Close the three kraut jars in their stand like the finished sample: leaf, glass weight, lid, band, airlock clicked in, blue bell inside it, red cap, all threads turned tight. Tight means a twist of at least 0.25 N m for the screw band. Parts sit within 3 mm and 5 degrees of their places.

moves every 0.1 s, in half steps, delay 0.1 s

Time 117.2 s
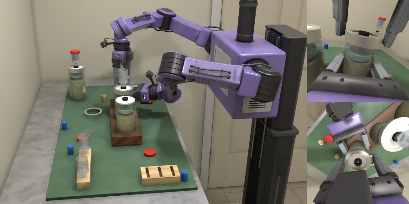C524 R468644629500600500448500414087e513593699 L465659630402510518518500598073e518603552

R500500500500626500500
R500498500500626500500e508468494
R500500500500626500500
R500500500500626500500
R500500500499626498500e511466490
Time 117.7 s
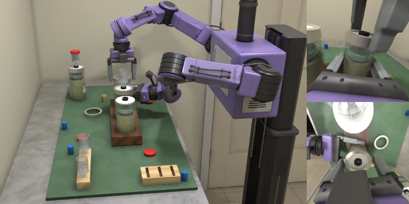C524 R468644629500600500400500508087e516584698 L465659630402510518518500598073e518603552

R500500500500626500500
R500500500500626500500e510468489
R500500500500626500500
R500500500500626500500
R500500500500624500500e514462483
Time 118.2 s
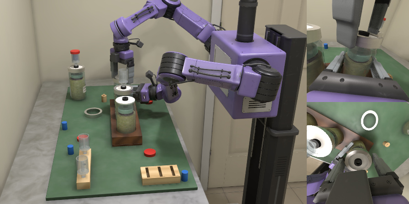C524 R468644629500600500444500583087e518576695 L465659630402510518518500598073e518603552

R500498500500606500500
R500500500500582500500
R500500500500546500500
R500500500500520500500
hold
